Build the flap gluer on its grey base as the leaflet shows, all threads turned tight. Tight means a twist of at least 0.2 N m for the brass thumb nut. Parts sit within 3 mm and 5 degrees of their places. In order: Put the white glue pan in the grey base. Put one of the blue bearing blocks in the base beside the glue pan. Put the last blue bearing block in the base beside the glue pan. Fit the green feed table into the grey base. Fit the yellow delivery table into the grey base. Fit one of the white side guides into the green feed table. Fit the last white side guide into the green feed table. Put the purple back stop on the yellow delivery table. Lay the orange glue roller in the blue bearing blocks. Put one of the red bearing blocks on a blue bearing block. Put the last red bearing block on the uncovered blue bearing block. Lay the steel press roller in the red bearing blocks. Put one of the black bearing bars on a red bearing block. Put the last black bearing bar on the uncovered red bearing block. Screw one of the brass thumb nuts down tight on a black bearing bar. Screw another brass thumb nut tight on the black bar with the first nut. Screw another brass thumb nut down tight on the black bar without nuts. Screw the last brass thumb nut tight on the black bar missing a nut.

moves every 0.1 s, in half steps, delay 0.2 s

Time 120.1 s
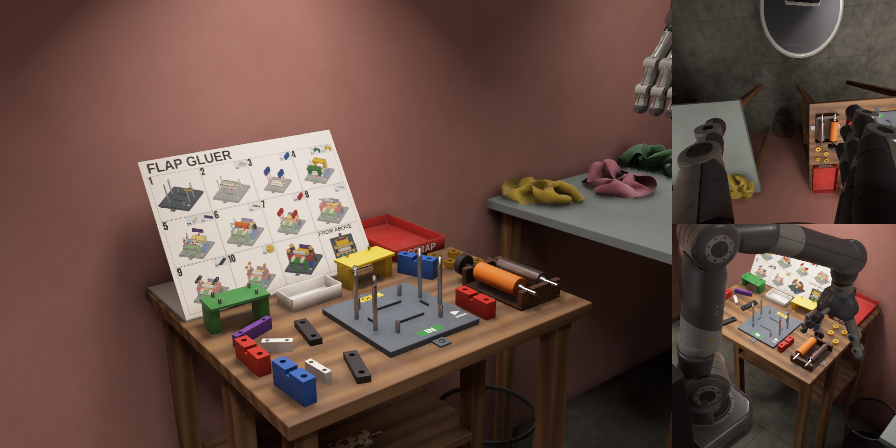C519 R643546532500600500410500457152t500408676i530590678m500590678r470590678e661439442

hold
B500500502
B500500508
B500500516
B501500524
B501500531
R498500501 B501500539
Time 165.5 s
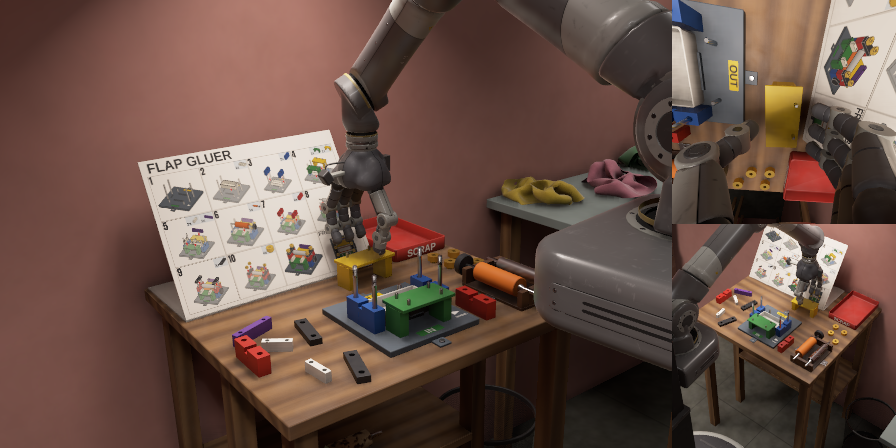C519 R509615569499600502438498579067t500454676i530544678m500544678r470544678e549490497

R500530500
R500522500
R500510500
hold
hold
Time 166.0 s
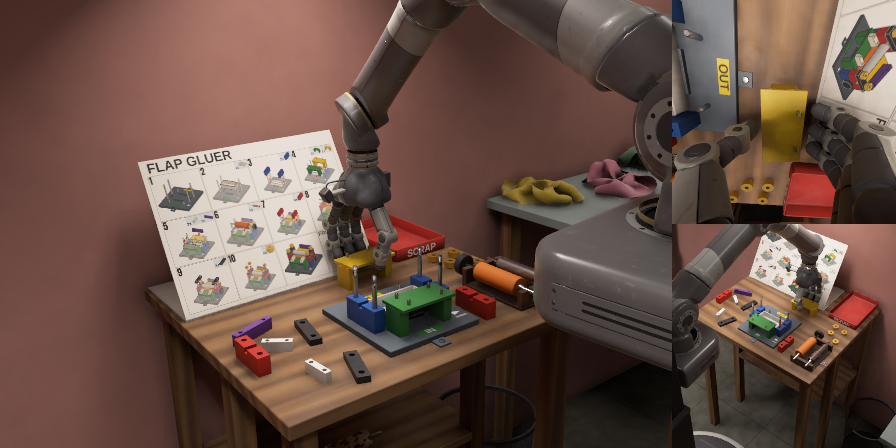C519 R508622569499600502439498579067t500454676i530544678m500544678r470544678e548494499

hold
Rt500504500i500496500m500496500r500496500
Rt500505500i500495500m500495500r500495500
Rt500505500i500495500m500495500r500495500
Rt500505500i500495500m500495500r500495500
Rt500505500i500495500m500495500r500495500
Rt500505500i500495500m500495500r500495500
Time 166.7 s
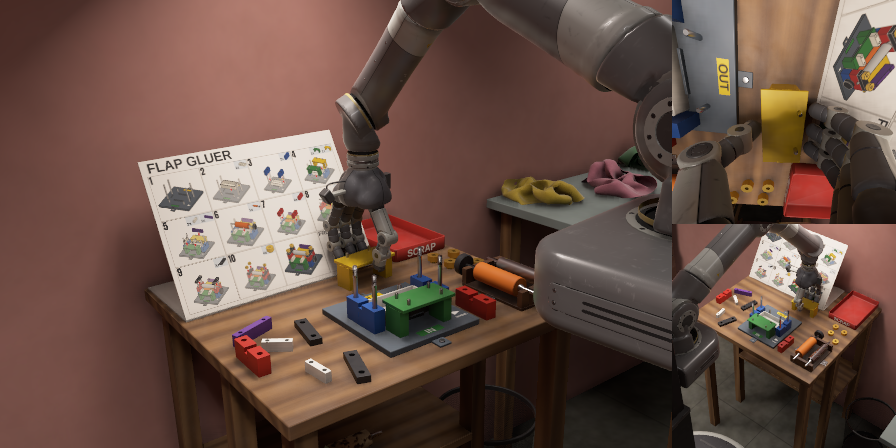C519 R509622569498600502439498579058t500458676i530539678m500539678r470539678e548494499

Rt500499500i500495500m500494500r500499500
Rt500505499i500498499m500497499r500498499
Rt500511498i500496499m500496499r500495499
Rt500517496i500494498m500494498r500493498
R501498497
R501490486i500492498m500492498r500492498
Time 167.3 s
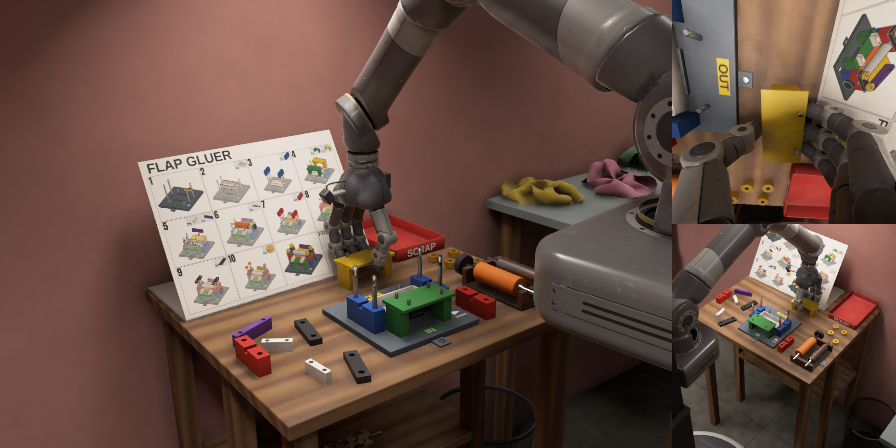C519 R509622569498600502439498579051t500461676i530535678m500536678r470536678e548494499

R503480469
R508468448503504501500t500515497
R511458428502506499500
R513448406500508500500
R516448396498510501500
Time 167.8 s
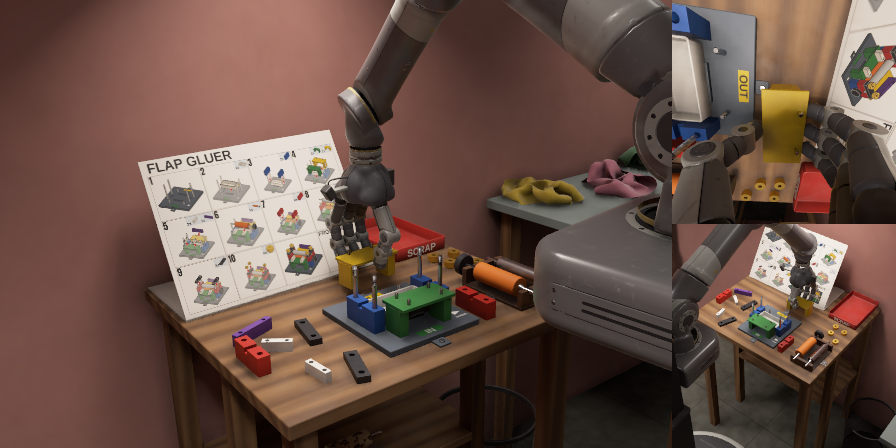C519 R510616558498600503440497580051t500461675i530535678m500536678r470536678e549482492

R515464407497508499500
R513488432
R508516464
R503532489
R498524501
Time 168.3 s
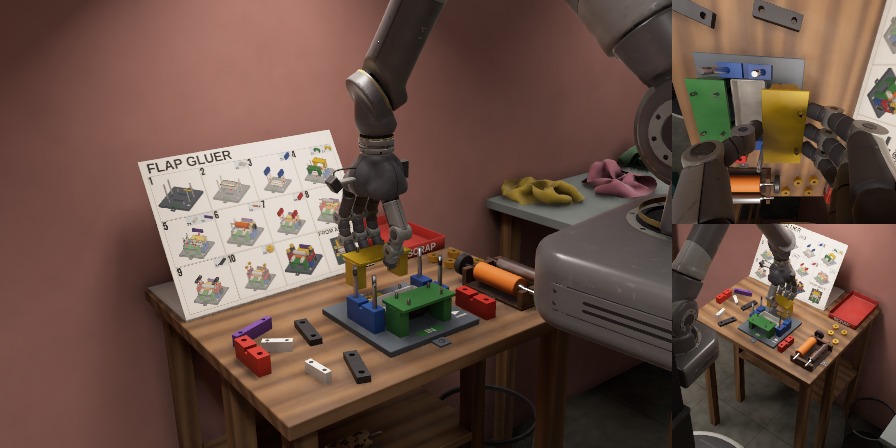C519 R514610537498600503445497583051t500461676i530535678m500536678r470536678e552468480

hold
hold
R502498499
hold
hold
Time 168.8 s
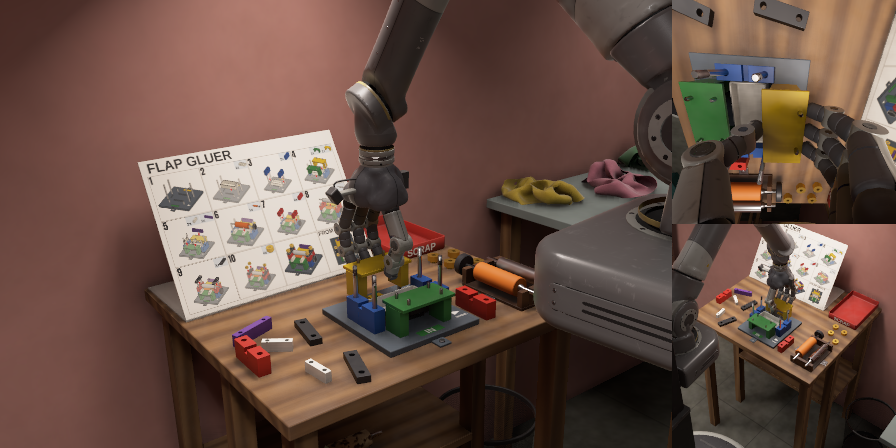C519 R513613537498600502445497583051t500461676i530535678m500536678r470536678e551470481

R502502499
R502506499500502500500
R502512499
R500516500
R500510500
hold
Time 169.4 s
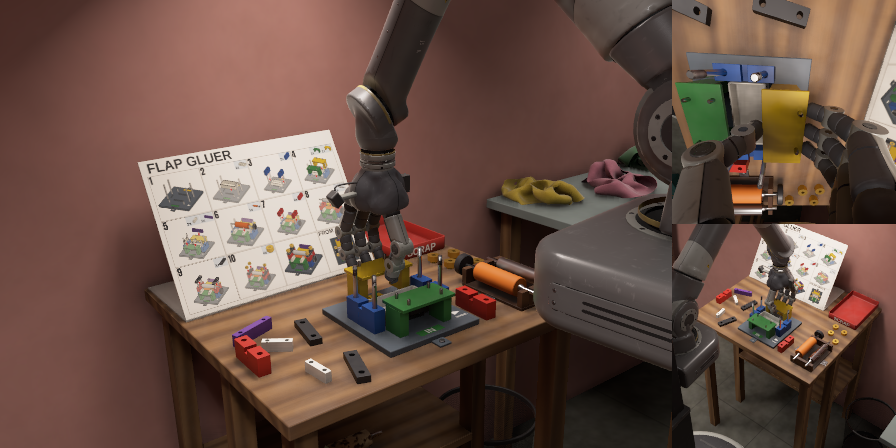C519 R514616537498600502446498584051t500461676i530535678m500536678r470536678e550471482

hold
hold
R500500500
R500506500
R500516500
R500518500
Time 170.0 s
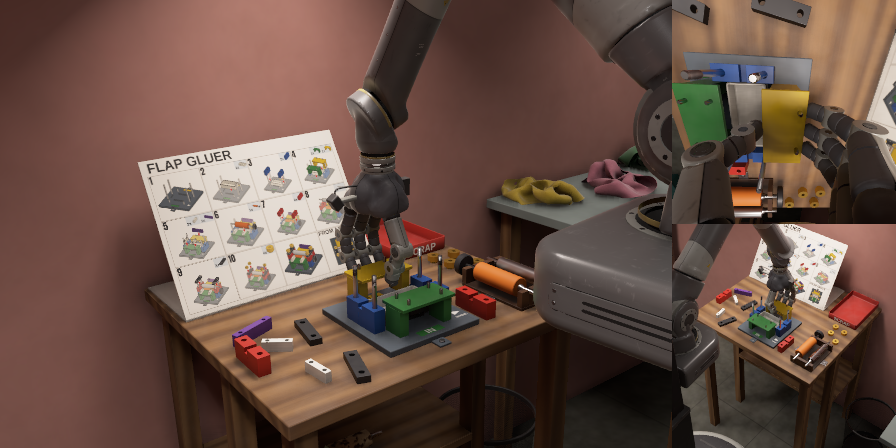C519 R514616537498600502445497584051t500461676i530535678m500536678r470536678e550472483

R500512500
hold
hold
Rt500511498i500494499m500494499r500494499
Rt500504500i500498500m500498500r500498500
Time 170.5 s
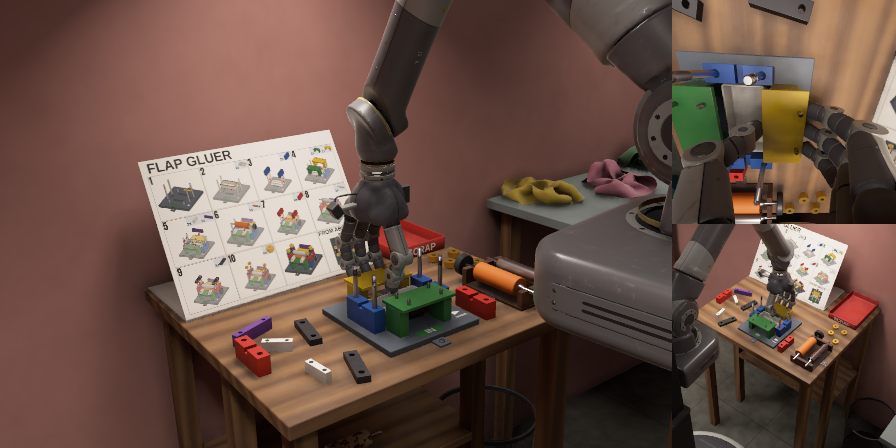C519 R514619537498600502445497584051t500461676i530535678m500536678r470536678e549473484

Rt500499500i500501500m500501500r500501500
R500498500t500498500i500502500m500502500r500502500
Rt500497500i500503500m500503500r500503500
R500494500t500496500i500504500m500504500r500504500
R502476499t500495500i500505500m500505500r500505500
R499458498503500501500t500497500
R484438488503504501500
R466426471500512500500
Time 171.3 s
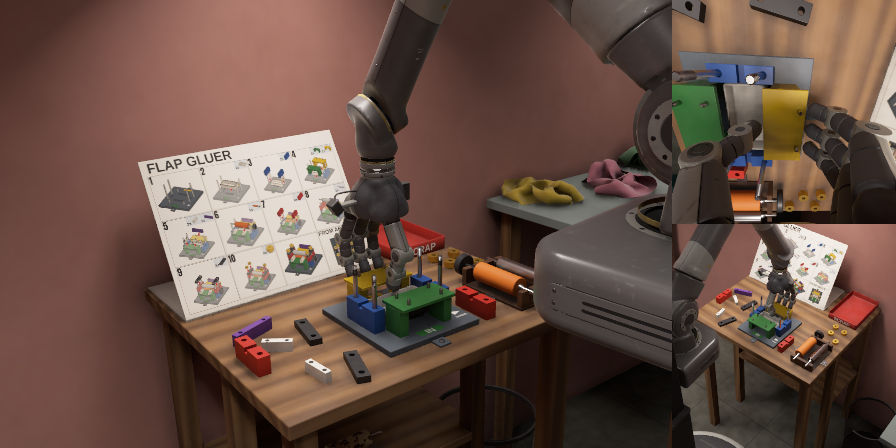C519 R514616537498600502446497584062t500456676i530541678m500541678r470541678e550470481

R438436449500524500500i500501500m500501500
R420456432503534501500
R409476425503538501500
R406490424502540499500
R407506425502540499500
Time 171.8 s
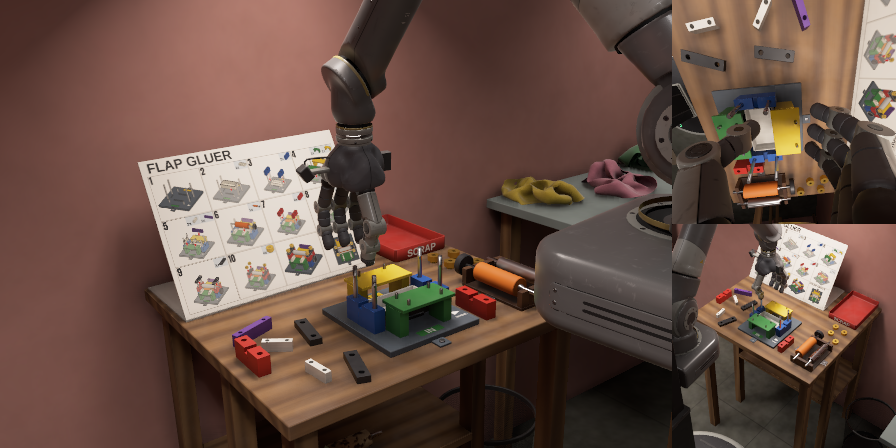C519 R499600525498600505464494593064t500455676i530543678m500543678r470543678e544462465

R409518425503540501500
R417534431501534502500
R433548443500526500500
R459550467500516500500
R481538485
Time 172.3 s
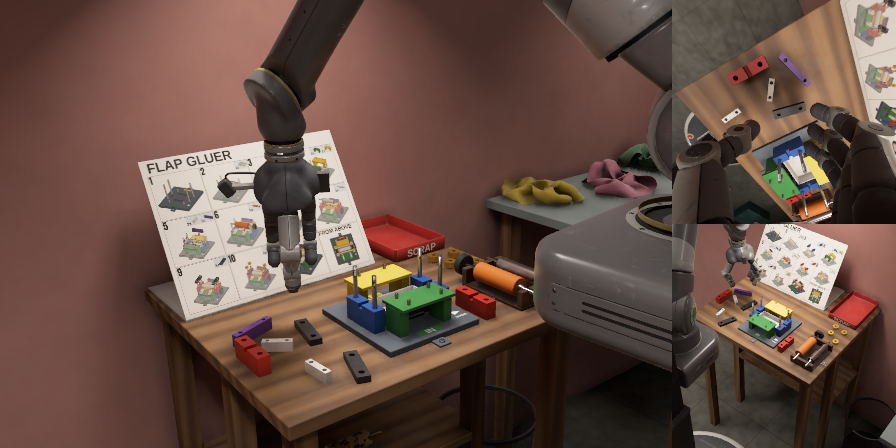C519 R474605504500600507499493600064t500455676i530543678m500543678r470543678e527470452

R495520496
hold
hold
hold
hold
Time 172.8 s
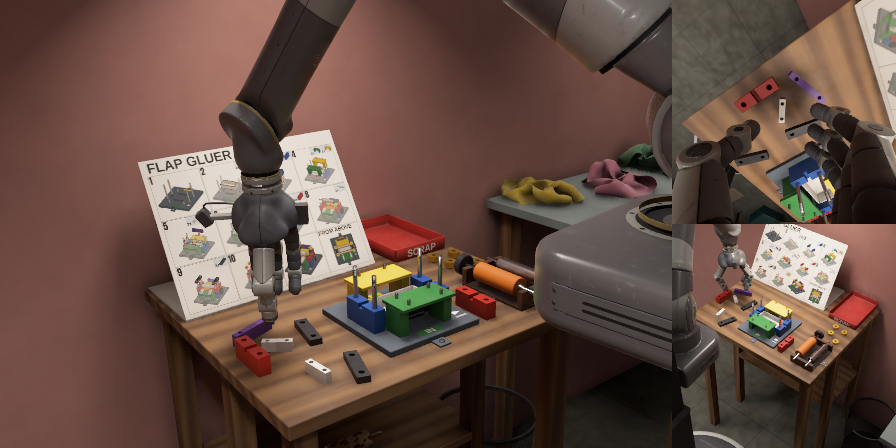C519 R470612501501600507504493600064t500455676i530543678m500543678r470543678e524474452

hold
R501500502
hold
R501498502
R503498501500502500500
R503500501
Rt500504500i500496500m500496500r500496500
R500506500t500512500i500488500m500488500r500488500
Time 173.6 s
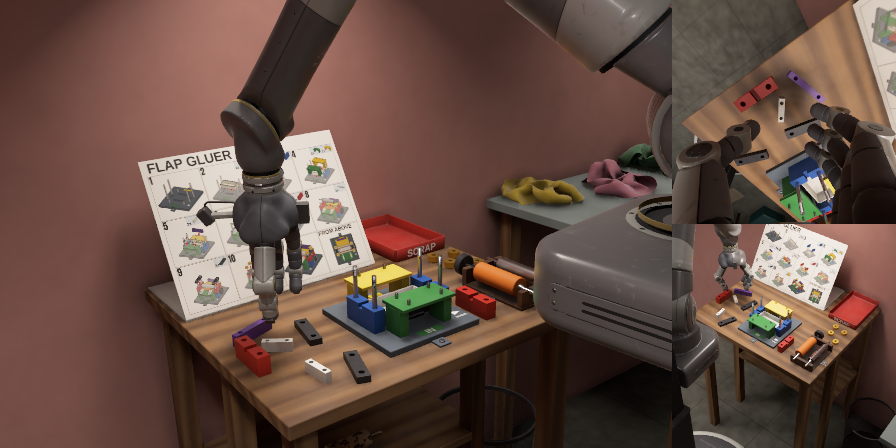C519 R471612502500600507505493600064t500455676i530543678m500543678r470543678e524473452

R500510500t500512500i500488500m500488500r500488500
R500518500t500512500i500488500m500488500r500488500
R500522500t500512500i500489500m500489500r500489500
R501526502t500503500i500498500m500498500r500499500
R501528502t500503500i500497500m500497500r500498500
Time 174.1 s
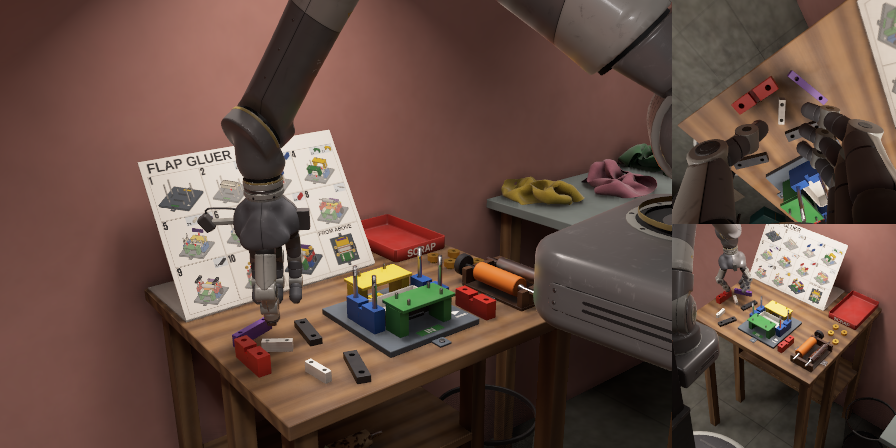C519 R471616501501600507505493600035t500470676i530527678m500527678r470527678e523475453

R503530501t500502500r500499500
R500528500t500506498i500496499m500496499r500496499
R500528500t500501500i500499500m500499500r500499500
R500526500t500504499i500498500m500498500r500498500
R500522500t500501500
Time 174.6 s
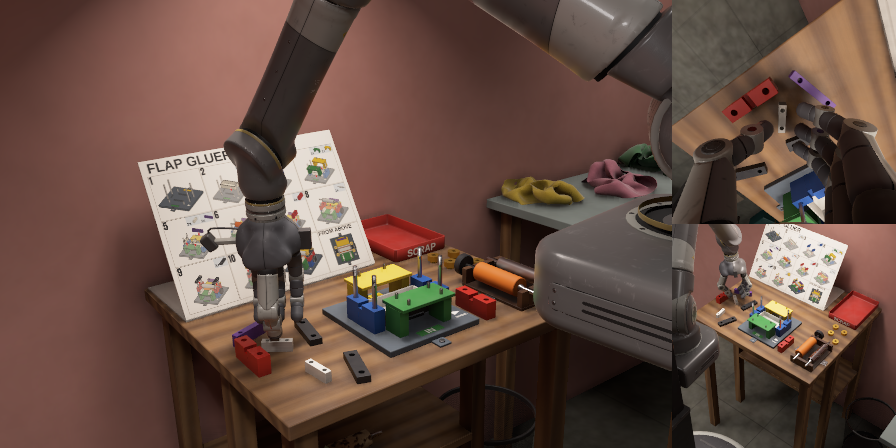C519 R471624502501600507505493600026t500475675i530524678m500524678r470524678e520480455

R500520500t500502500r500499500
R499516498t500499501i500501500
R499514498t500502500i500499500m500498500r500499500
R500512500t500500501m500499500
R501510502i500499500
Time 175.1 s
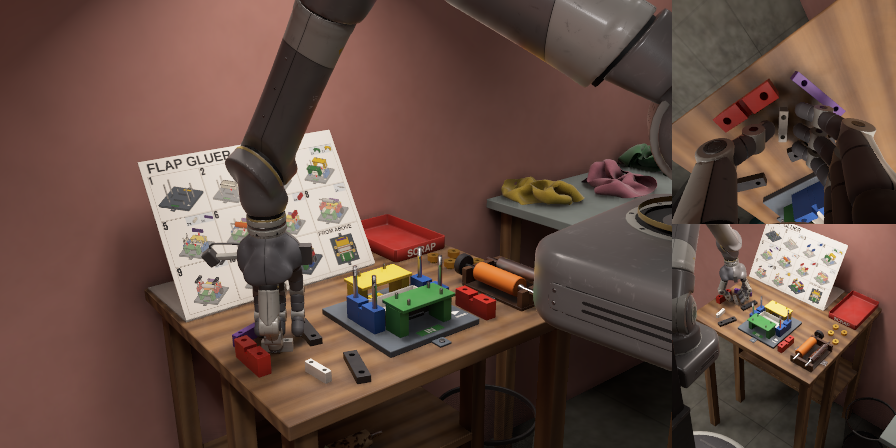C519 R471629502501600507505493600024t500476676i530523678m500522678r470523678e518484456

R500504500t500499500m500501500
hold
R500502500500502500500
hold
Rt500503500i500496500m500496500r500496500
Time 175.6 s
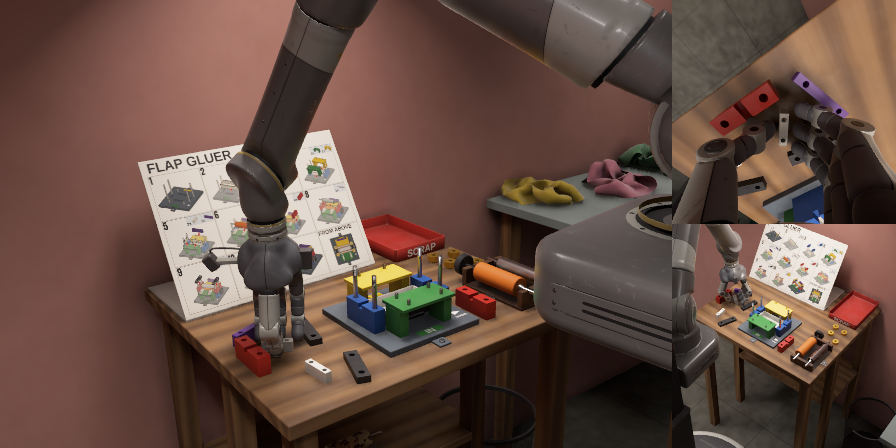C519 R471630502501600507505493600023t500476675i530522678m500522678r470523678e517484457

Rt500504500i500495500m500495500
Ri500495500m500495500r500496500
Rt500504500i500495500m500495500r500496500
Rt500504500i500495500m500495500r500496500
Rt500504500i500495500m500495500r500496500
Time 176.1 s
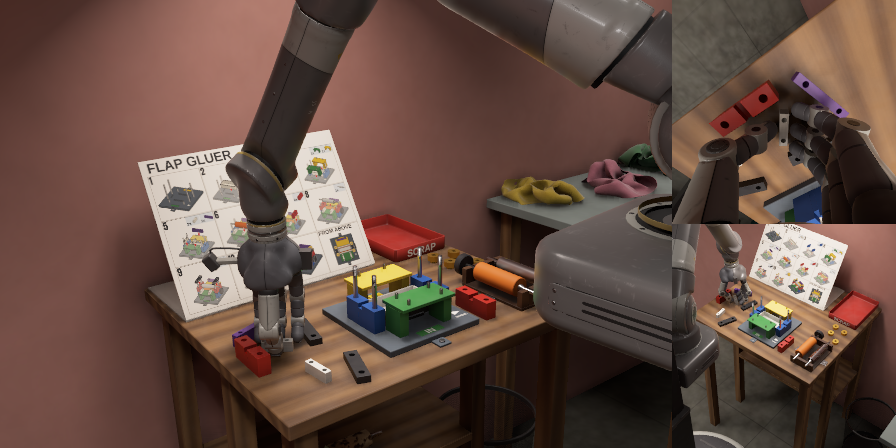C519 R471630502500600507506493600014t500480675i530517678m500517678r470518678e517485457

Rt500504500i500495500m500495500r500495500
Rt500499500i500495500m500499500
Ri500499500m500500499r500495500
Rt500502500m500497499r500499500
Rt500506498i500498499m500495499r500499499
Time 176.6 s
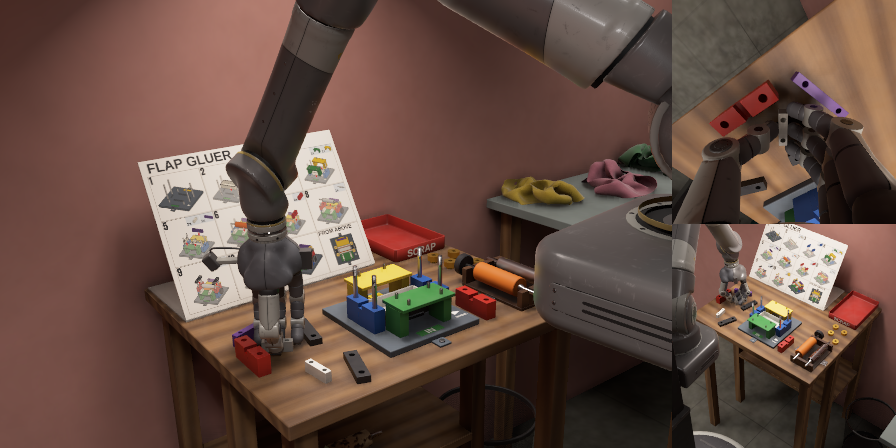C519 R471630502500600507506493600010t500481676i530511679m500514679r470513678e517484457

Rt500509497i500496498m500494498r500498498
R500498500t500510496i500495498
R500486500t500509497r500497499
R503468501
R510448501500504500500m500494498
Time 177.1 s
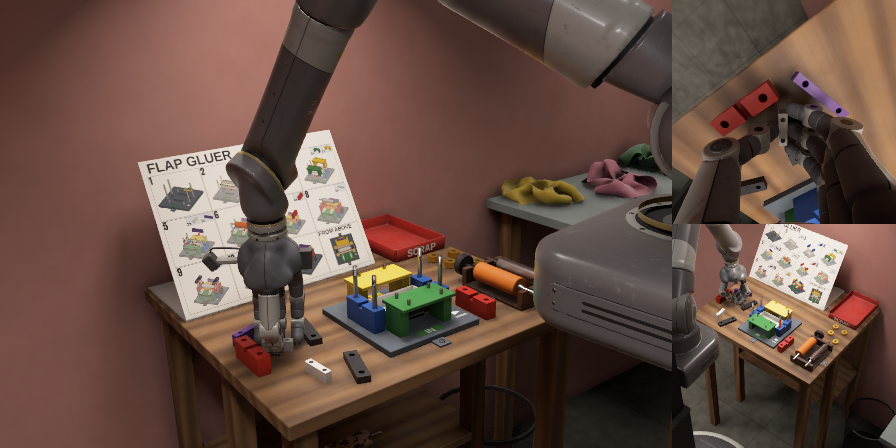C519 R471629502501600507506493600007t500482675i530511678m500513678r470512678e518484456

R520434503500514500500
R541424505500530500500
R564418508500544500500
R583424514499552498500
R597438515499556498500
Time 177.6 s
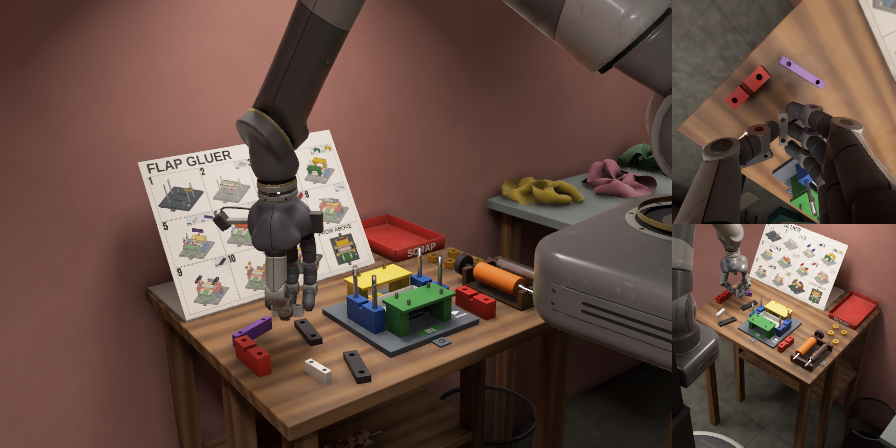C519 R480611503501600507527493596007t500483676i530511678m500513678r470513678e527470451

R604452516499556498500
R611464515499556498500
R613482516499556498500
R610502518499552498500
R583530514499534498500
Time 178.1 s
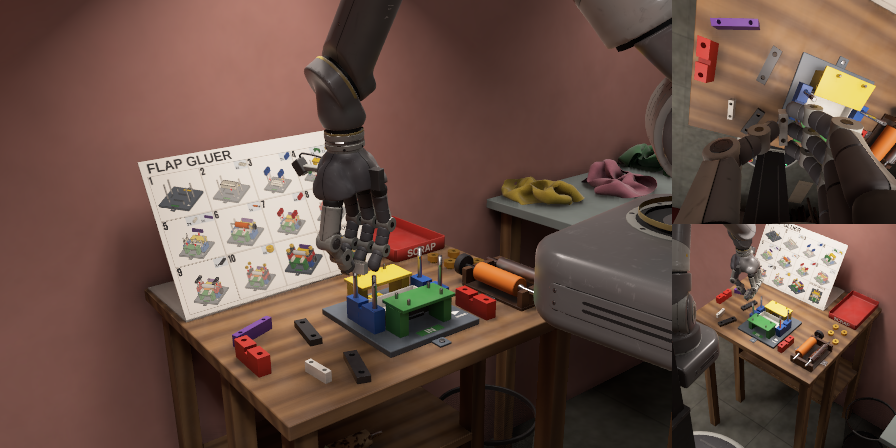C519 R509599507504600505572494569007t500483676i530511678m500513678r470513678e541457446

R555552509499518498500
R525552504501508497500
R507538501
R502520499
hold
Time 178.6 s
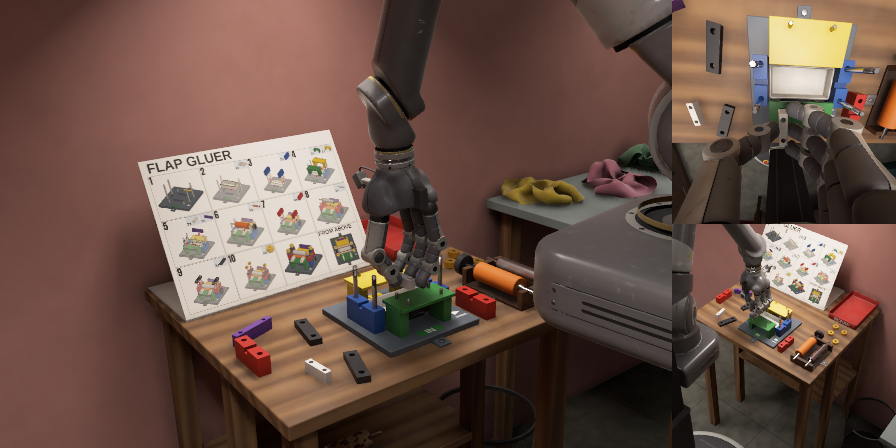C519 R522609509506600504584493555007t500483676i530511678m500513678r470513678e539460452

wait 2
R500500500
hold
R497500499
hold
R499500498
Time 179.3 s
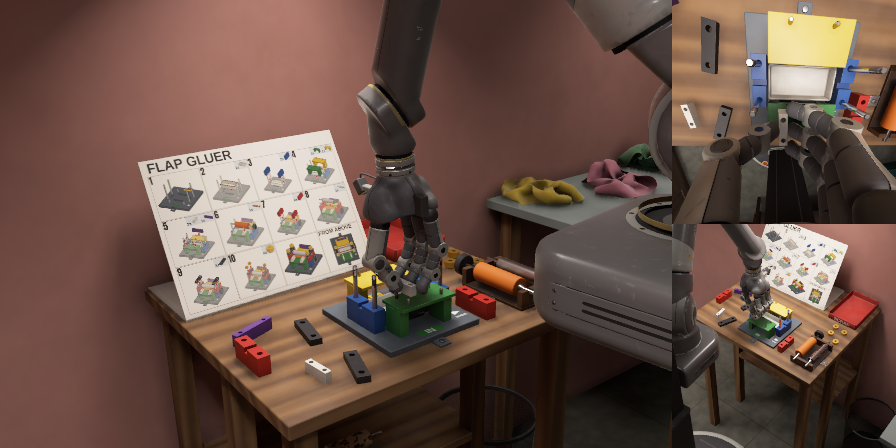C519 R522610509506600504583493555007t500483676i530511678m500513678r470513678e539461453

hold
hold
R500504500500504500500
R501506502500508500500
R501510502500508500500
R502516499
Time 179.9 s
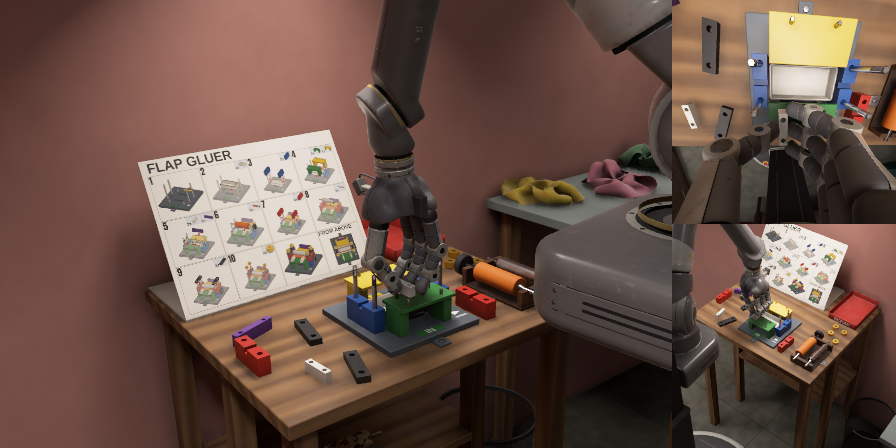C519 R522611509506600504584493553007t500483676i530511678m500513678r470513678e538461453

R502518499
R500516500
hold
R500502500
hold
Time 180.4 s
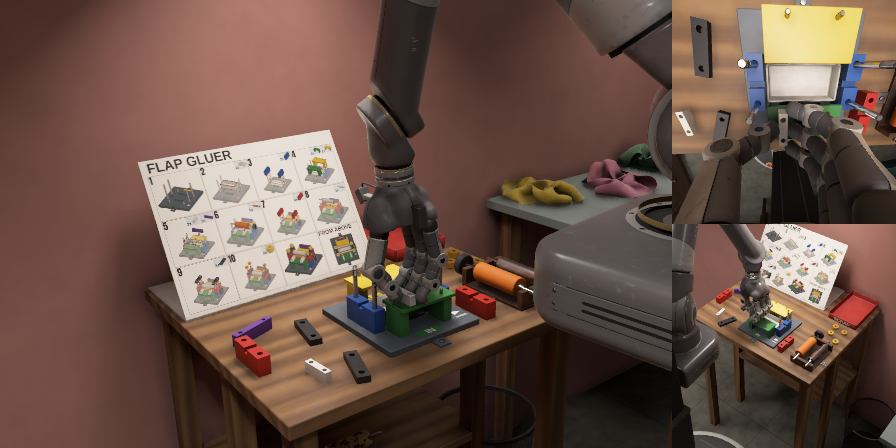C519 R522614509506600503586493551007t500483675i530511678m500513678r470513678e536463455

Rm500493497
Rt500506498i500497499m500494498r500497499
Rt500502500i500499500m500498500r500499500
R500500500t500499500i500501500m500501500r500501500
Rt500498500i500502500m500502500r500502500
R500500500t500497500i500503500m500503500r500504500
R500498500t500495500i500504500m500504500r500505500
R500494500t500494500i500508500m500506500r500506500
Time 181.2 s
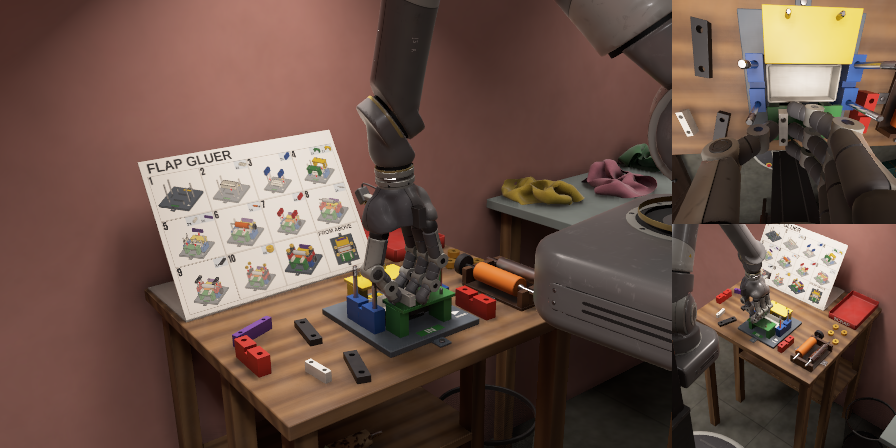C519 R522614509506600503586493551011t500481676i530513678m500516679r470515678e536463454

R500478500t500497500
R500464500i500504500
R502474499m500501499
hold
hold
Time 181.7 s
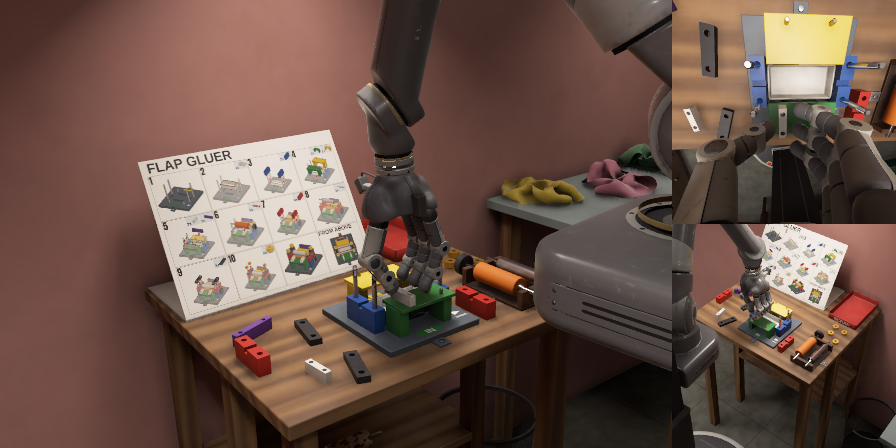C519 R522609509506600504586493551022t500476676i530520678m500521678r470521678e539460452

hold
Ri500501500r500501500
Rt500491504i500515504m500510504r500515504
Rt500471508i500547505m500532507r500547505
Rt500446504i500578493m500554503r500577493
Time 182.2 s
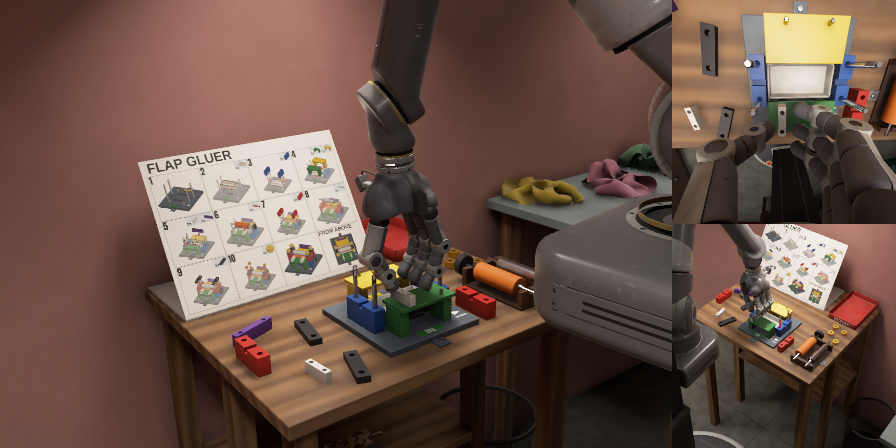C519 R522609509506600503586493551025t500475677i530524679m500523679r470524679e539460452

Rt500442496i500582477m500554496r500581477
Rt500459493i500556475m500538493r500556475
R501498502500500500500t500479494i500534479r500525486
R509498509t500489496i500533477r500511491
Rt500493497i500535475r500505496
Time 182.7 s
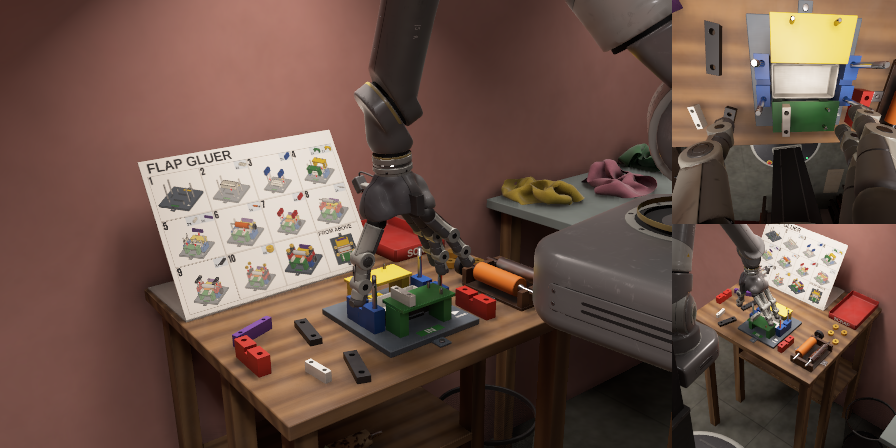C519 R521609507505600503585494552152t500413678i530595677m500588679r470620661e539460452

R508498507t500500499i500534477m500496500
R497494499502506499500t500511500i500530480m500488500
R487488489504516498500t500512500i500528481m500488500
R466486471503544496500t500510499i500524483m500489499
R446484455503570496500t500507499m500489499
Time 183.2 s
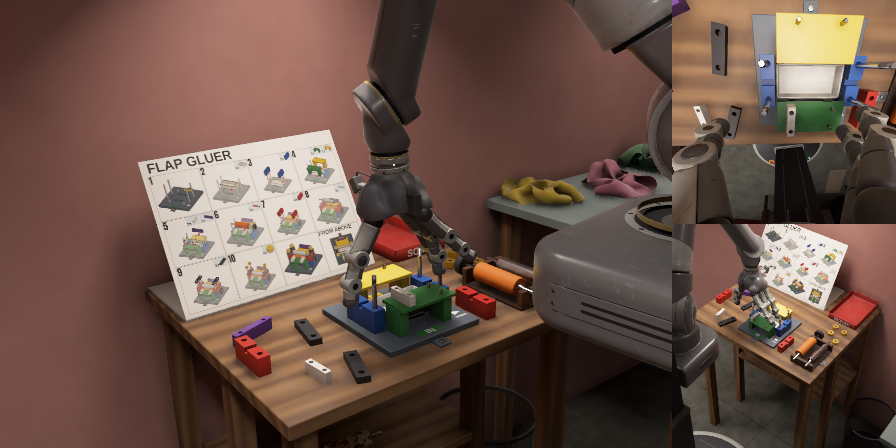C519 R518608506504600502587495548137t500418677i530605671m500579679r470625657e538460450

R430486443502584499500t500506500m500489500
R429488441501592502500t500506500m500488500
R433492443501594502500t500506500m500487500
R434496445502594504500t500507499m500488500
R434504445502586504500t500508499m500488500
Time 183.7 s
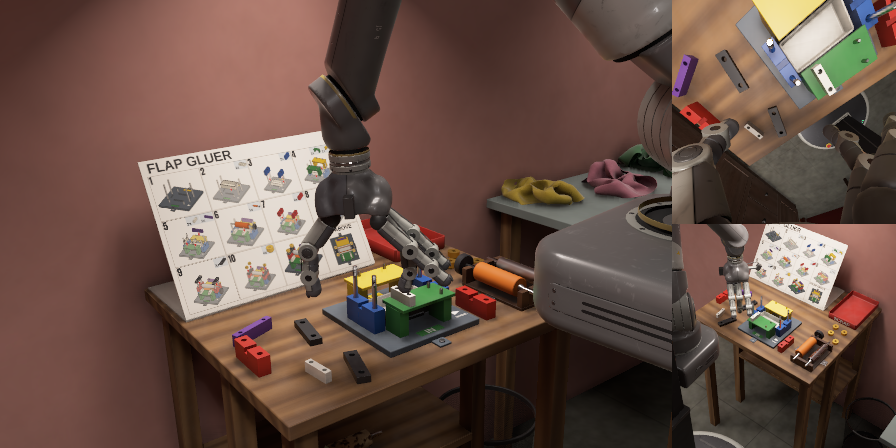C519 R501605491505600499595495470110t500428676i530624657m500561678r470625657e528464431

R440514448501574502500t500509499m500488500e471530447
R458524466501546502500t500510500m500488500e475526470
R479528482499520503500t500510500m500495500e481520490
R493518495499506503500t500510500m500495500e491512500
Rt500510500e499504503
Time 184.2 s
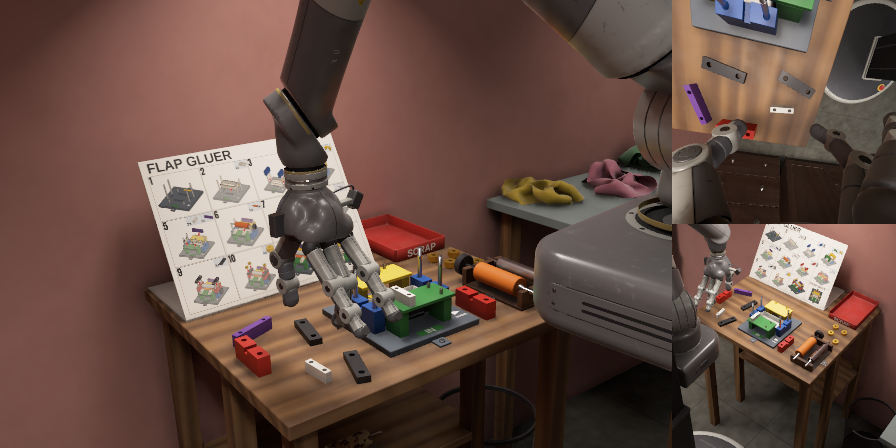C519 R487609480502600498564497424081t500440676i530624657m500544678r470625657e520472419

Rt500510500m500498500
Rt500501500m500498500
Rt500503500i500498502m500493499r500498501
Rt500505500i500501500m500499500r500500499
Rt500505500m500502500r500501499
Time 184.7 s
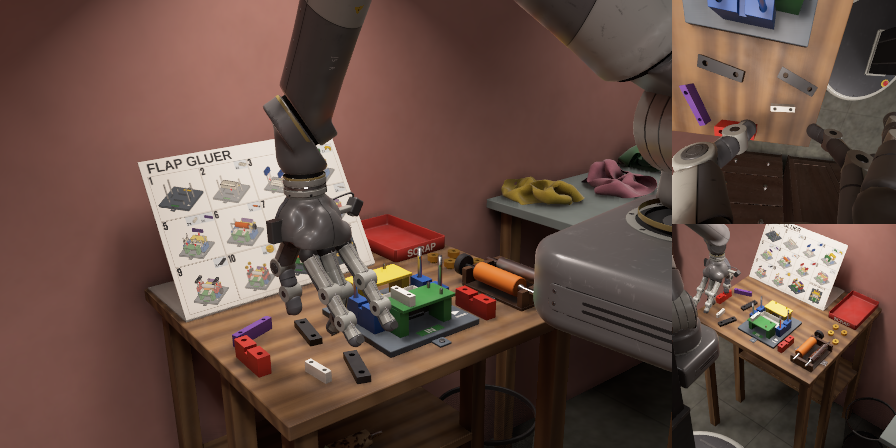C519 R487610480502600498564497423067t500449676i530624657m500540678r470624658e520472419

R503500501t500505500
Rt500501500i500499501m500498500
Rt500503500i500495504m500493499r500495504
Rt500502500i500499500m500501500r500499500
Ri500501499r500501499
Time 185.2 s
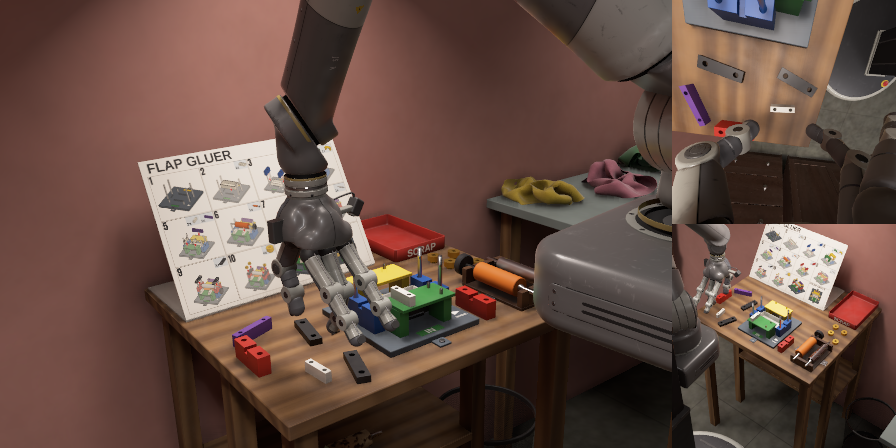C519 R488610480501600498564498423061t500454676i530623658m500538678r470624658e520472419

R500508500
R500526500
R499544498500498500500
R497556499
R500560500500498500500
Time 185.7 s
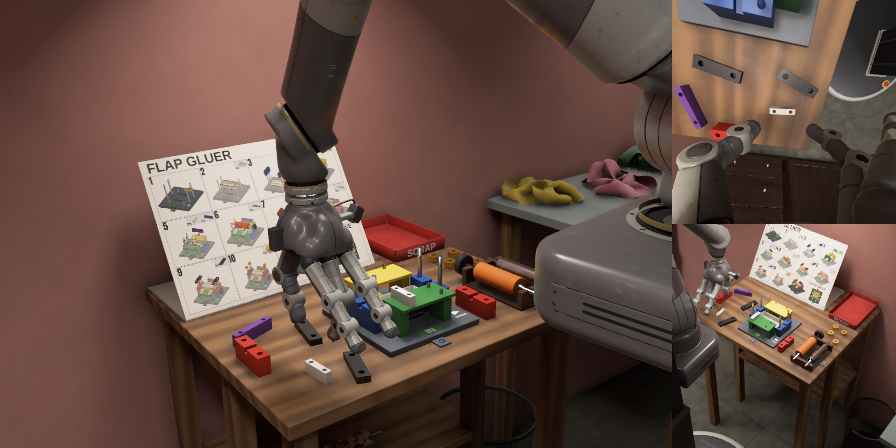C519 R487615480502600498565497424062t500456676i530625657m500541678r470625656e518475420

R501558502
R500546500
R502534499
R502520499
R500508500
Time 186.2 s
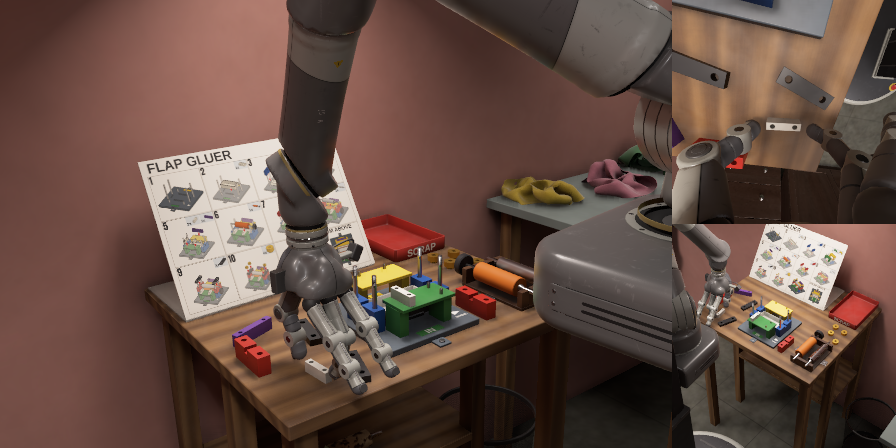C519 R487629480502600498566497425062t500456676i530624657m500541678r470625657e511484424

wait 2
Rt500504500m500496500
Rt500505500
Rt500505500m500495500
Rt500505500m500496500
Rt500505500m500496500
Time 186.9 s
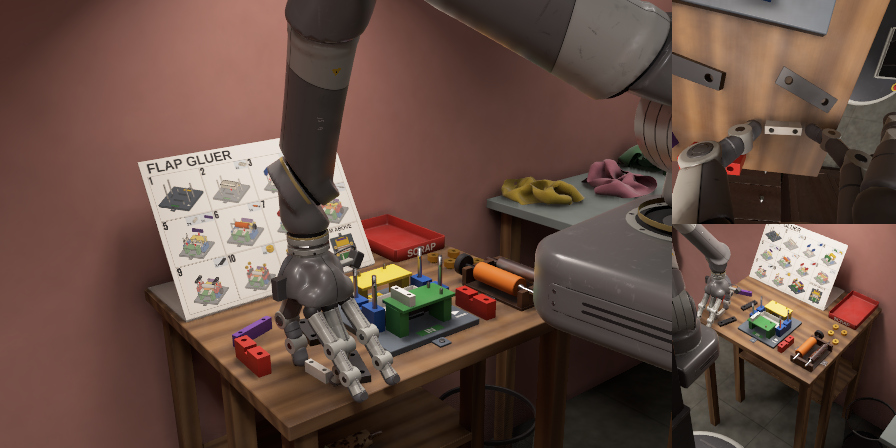C519 R487630480502600498565497424056t500459676i530624657m500538678r470625657e511484425

Rt500505500m500496500
Rt500505500m500496500
Rt500501500m500498500
Rt500504499i500496503m500492498r500496504
Rt500508498i500493506m500486497r500493506
R500498500t500509497i500492506m500485496r500493506
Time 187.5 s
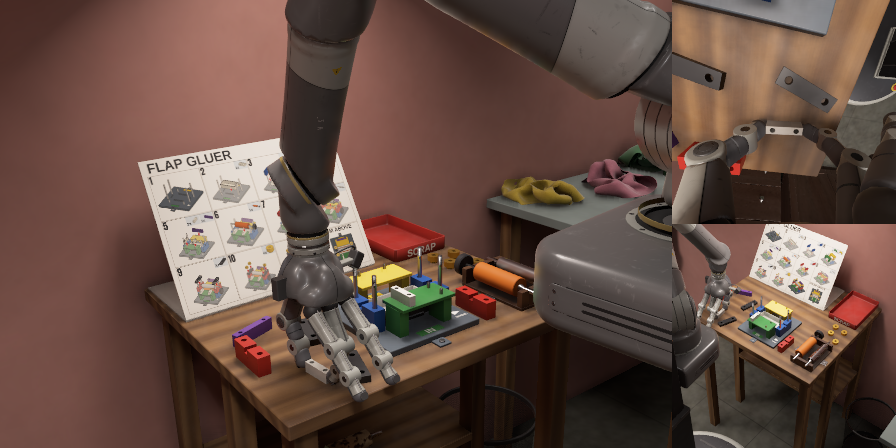C519 R487630480502600498565497424047t500464676i530624657m500535678r470625657e511484425

R501482502t500511497i500492506m500485496r500492506
R504464503i500492506r500492506
R511442508t500510498i500492505r500492506
R524426519500502500500i500492505r500492505
R544418535500504500500i500492505r500492505
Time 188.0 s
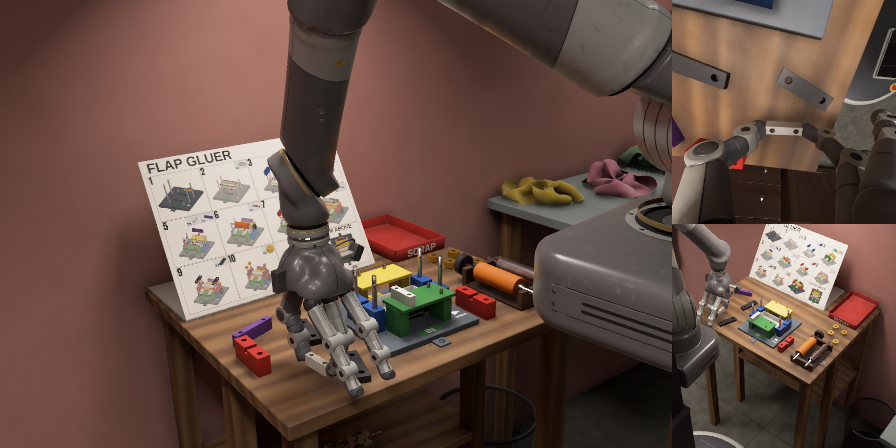C519 R488625480502600498566497425045t500465675i530612666m500533678r470613666e514479423

R564418550499506498500i500492505r500492505
R577426563499508498500i500492505r500492505
R588440570499508498500i500492504r500494503
R595454574499508498500
R596466575500508500500
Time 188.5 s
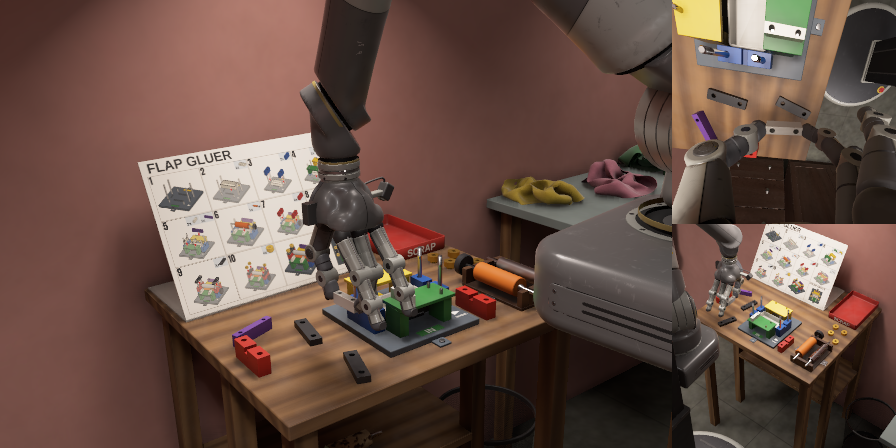C519 R504603493501600498561498421045t500465676i530600674m500533678r470601674e527465428

R598486576500508500500i500498501r500497501e526486564
R596506575499506498500e514500572
R577534563501504497500r500497501
R556556545502504499500
R529556523
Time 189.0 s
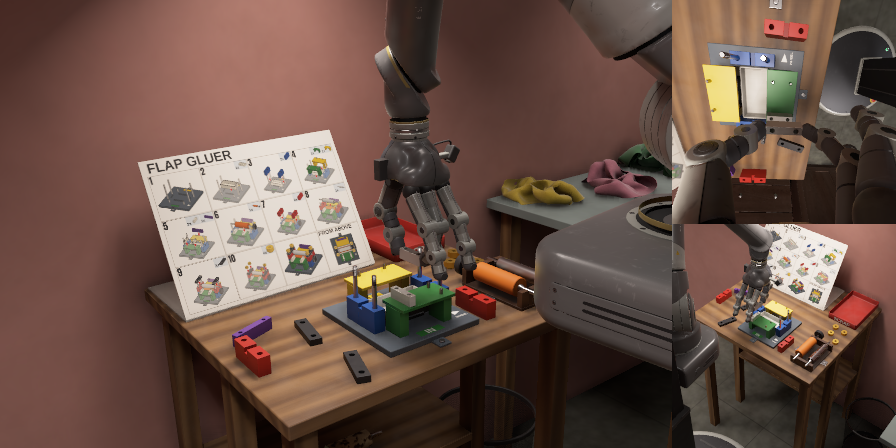C519 R531599514501600497556497417045t500465676i530595676m500533678r470596676e533463446

R509542509
R503522501
hold
hold
hold
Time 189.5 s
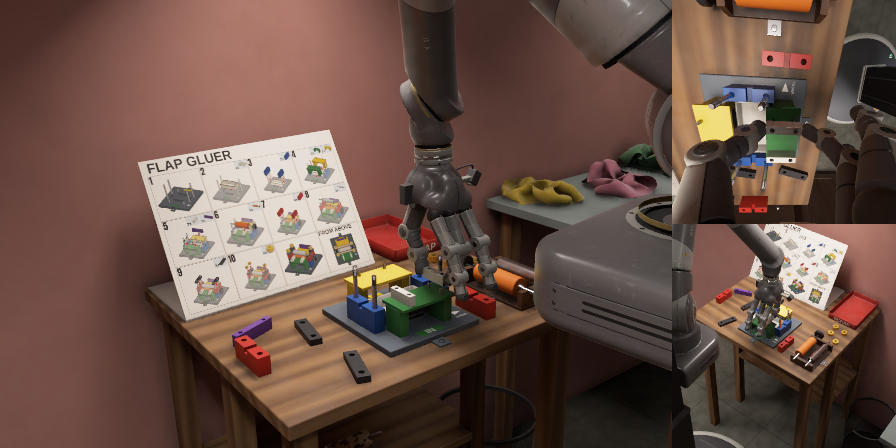C519 R536610518501600498555497417045t500465676i530595676m500533678r470595676e530468454

hold
hold
R497500499
hold
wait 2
R500502500
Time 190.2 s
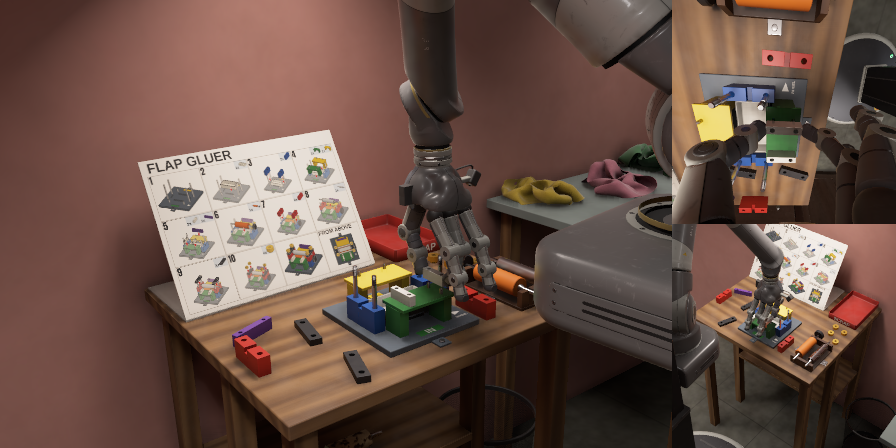C519 R536610518501600498555497417045t500465676i530595676m500533678r470595676e530468453

R499506498500498500500
R500510500
R500514500
R500516500
R500516500
R500510500
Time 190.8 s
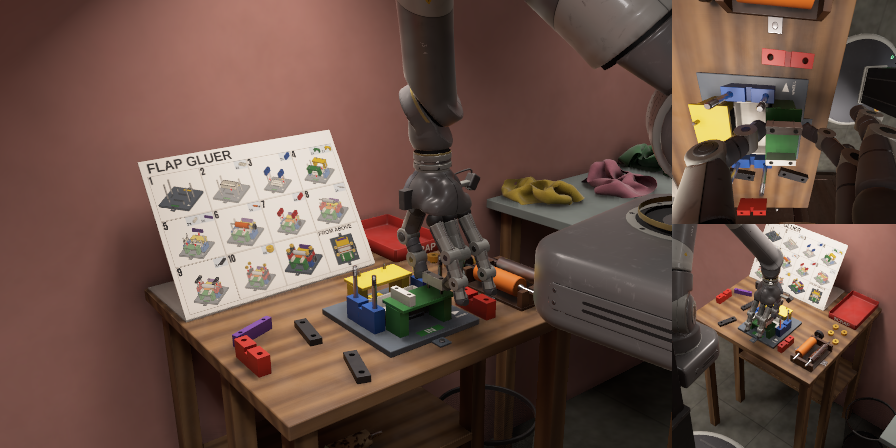C519 R536613518502600498556497417045t500465676i530595676m500533678r470595676e529470455

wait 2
R500500500t500505499m500492498
R500498500t500501500m500499500
Rt500498500m500501500
R500498500t500497500m500502500
Rt500496500m500503500
R500494500t500492500i500508496m500508500r500509496
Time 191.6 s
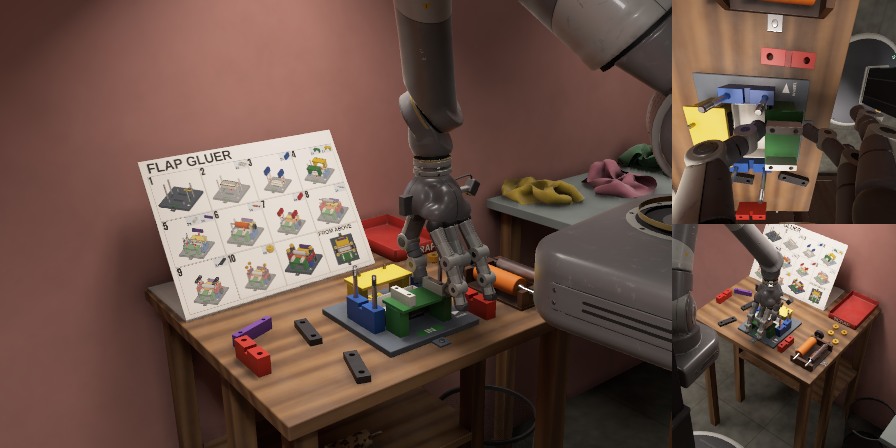C519 R536614518502600498556497417049t500463676i530595676m500535678r470595676e529470455

R496476500500498500500t500485500i500517491m500515500r500517491
R486458499500492500500t500479500i500517490m500520500r500517490
R457446496500474500500i500516489m500516500r500516489
R425440496500454500500i500514489r500514490
R397452495500432500500i500511492r500510492
